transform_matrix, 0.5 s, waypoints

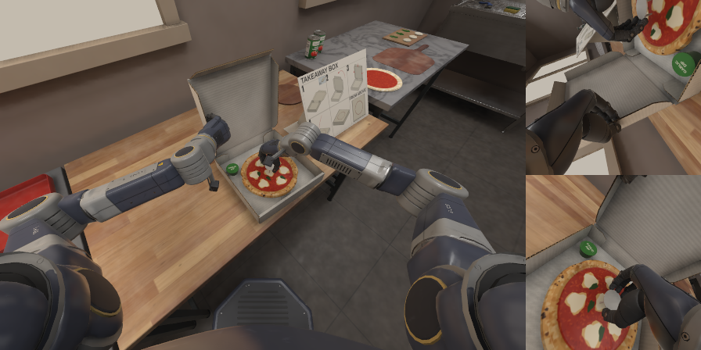R 548 -24 55, 0 0 -100, 76 65 0, 38, tips 15 20 124, 21 72 125, 4 74 125, -12 67 122, -28 69 109. L 577 175 196, 74 56 -37, -60 80 1, 0, tips 15 -39 124, 21 -52 125, 3 -51 125, -12 -51 122, -28 -50 109. Base. Head 0 54. Camera 107 0 602, 59 0 -81, 0 -100 0
right matrix: -0.653 0.757 0.002 0.548 0.757 0.653 -0.003 -0.024 -0.004 0.000 -1.000 0.055; gripper: 0.038; thumb: 0.015 0.020 0.124; index: 0.021 0.072 0.125; middle: 0.004 0.074 0.125; ring: -0.012 0.067 0.122; little: -0.028 0.069 0.109
left matrix: -0.307 -0.599 0.739 0.577 -0.214 0.800 0.560 0.175 -0.927 0.014 -0.374 0.196; gripper: 0.000; thumb: 0.015 -0.039 0.124; index: 0.021 -0.052 0.125; middle: 0.003 -0.051 0.125; ring: -0.012 -0.051 0.122; little: -0.028 -0.050 0.109
base: 0.000 0.000 0.000
head: 0.001 0.941

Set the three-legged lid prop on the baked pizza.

right matrix: -0.653 0.757 0.003 0.548 0.757 0.653 -0.003 -0.025 -0.004 0.000 -1.000 0.048; gripper: 0.022; thumb: 0.016 0.025 0.123; index: 0.021 0.070 0.125; middle: 0.003 0.071 0.125; ring: -0.012 0.068 0.122
left matrix: -0.302 -0.601 0.740 0.577 -0.226 0.799 0.557 0.175 -0.926 0.001 -0.378 0.196; thumb: 0.021 -0.071 0.108; index: 0.021 -0.047 0.122; middle: 0.004 -0.043 0.121; ring: -0.012 -0.048 0.120; little: -0.027 -0.046 0.107
